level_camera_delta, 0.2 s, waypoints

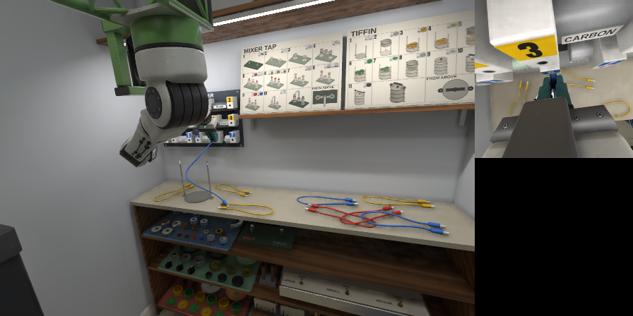R -135 183 1101, 19 82 55, 94 0 -33, 14. Base. Camera 476, -2 26 97, 100 7 0

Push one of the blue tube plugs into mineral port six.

R500500500500500500510 B500500500
